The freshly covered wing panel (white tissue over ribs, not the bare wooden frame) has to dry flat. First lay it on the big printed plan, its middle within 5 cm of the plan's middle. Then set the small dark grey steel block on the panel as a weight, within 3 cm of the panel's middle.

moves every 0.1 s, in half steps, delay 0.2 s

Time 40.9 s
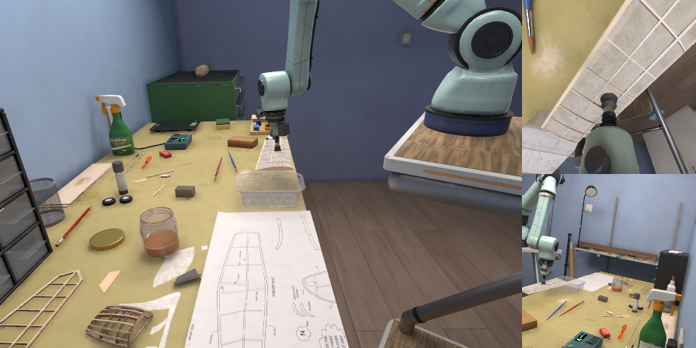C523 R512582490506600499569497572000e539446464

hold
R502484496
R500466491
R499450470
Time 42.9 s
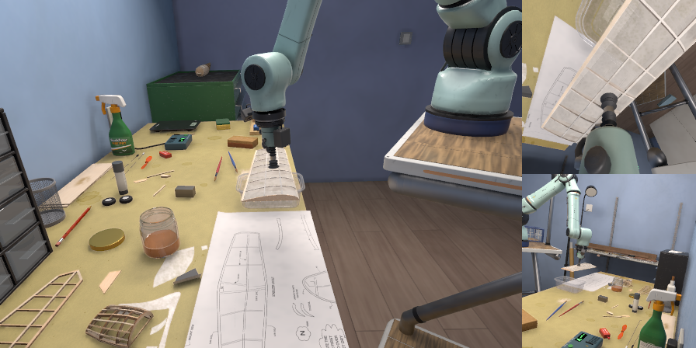C523 R505566407507600499567496574000e548434405

R491500395
R492504394500498500500
R491510395
R491522400e505536445
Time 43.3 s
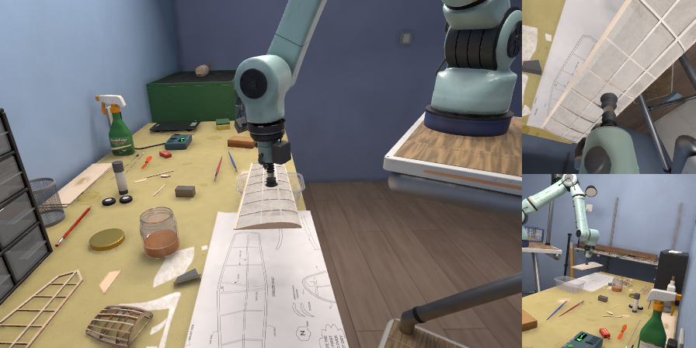C523 R503567386506600499566496575000e552438390

R494536403
R494556417
R495574433
R498582454
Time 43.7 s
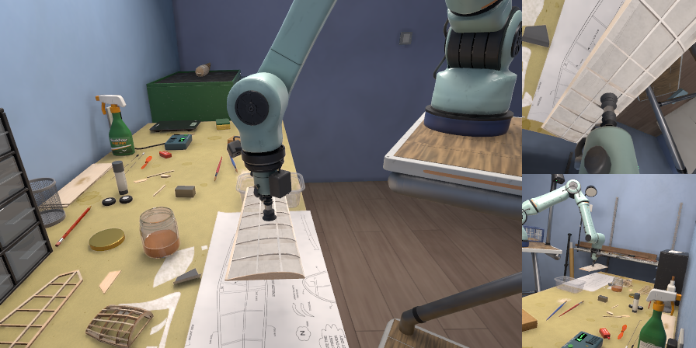C523 R502575366507600500566496575000e552448377

R499578475
R500560491
R502540496
R503528499
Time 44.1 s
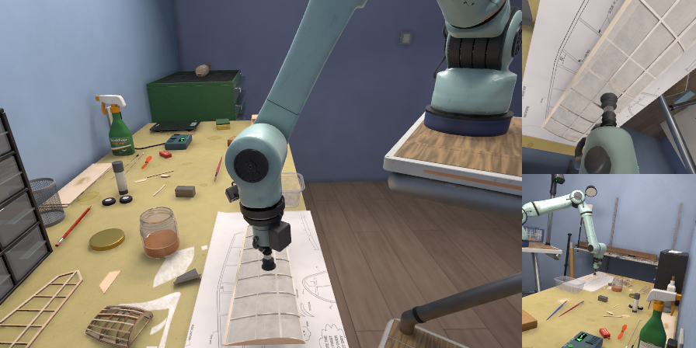C523 R501592359507600499566496575000e547462372

R501520498
R500510500500498500500
hold
R502498501500500500500
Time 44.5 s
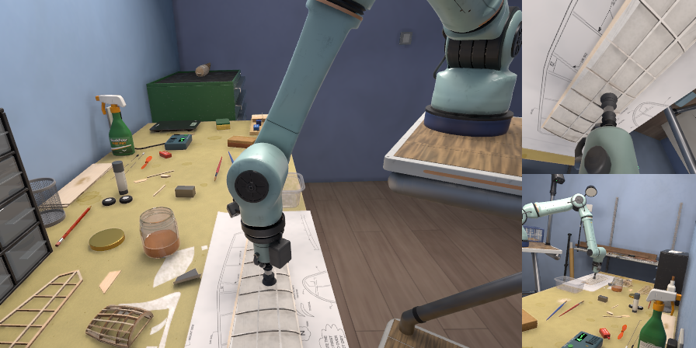C523 R501597358506600499566496575000e545465372

hold
hold
hold
R502498501500500500530
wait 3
